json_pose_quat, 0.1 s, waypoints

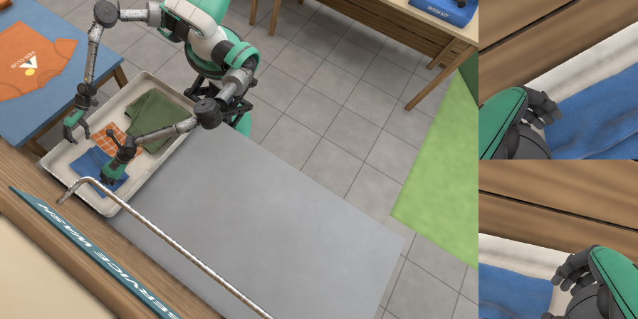R 738 -149 106, 31 41 -86, 95 -11 30, 36, tips 15 22 124, 21 72 125, 4 72 125, -13 72 122, -28 74 109. L 744 64 76, 6 -26 -96, -100 -3 -6, 58, tips 15 -10 125, 21 -83 125, 4 -84 125, -12 -84 121, -28 -86 109. Base. Camera 749 725 1234, -34 -23 -91, -66 75 6
{"right": {"position": [0.738, -0.149, 0.106], "rotation": [0.039, -0.695, -0.668, -0.263], "gripper": 0.036, "thumb": [0.015, 0.022, 0.124], "index": [0.021, 0.072, 0.125], "middle": [0.004, 0.072, 0.125], "ring": [-0.013, 0.072, 0.122], "little": [-0.028, 0.074, 0.109]}, "left": {"position": [0.744, 0.064, 0.076], "rotation": [0.071, 0.707, -0.695, 0.115], "gripper": 0.058, "thumb": [0.015, -0.010, 0.125], "index": [0.021, -0.083, 0.125], "middle": [0.004, -0.084, 0.125], "ring": [-0.012, -0.084, 0.121], "little": [-0.028, -0.086, 0.109]}, "base": [0.000, 0.000, 0.000]}

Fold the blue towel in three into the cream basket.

{"right": {"position": [0.741, -0.143, 0.103], "rotation": [0.033, -0.711, -0.658, -0.246], "gripper": 0.038, "thumb": [0.015, 0.019, 0.124], "index": [0.021, 0.074, 0.125], "middle": [0.004, 0.073, 0.125], "ring": [-0.013, 0.075, 0.122], "little": [-0.028, 0.077, 0.109]}, "left": {"position": [0.743, 0.063, 0.075], "gripper": 0.057, "thumb": [0.015, -0.011, 0.125], "index": [0.021, -0.082, 0.125], "middle": [0.004, -0.083, 0.125], "little": [-0.028, -0.085, 0.109]}}
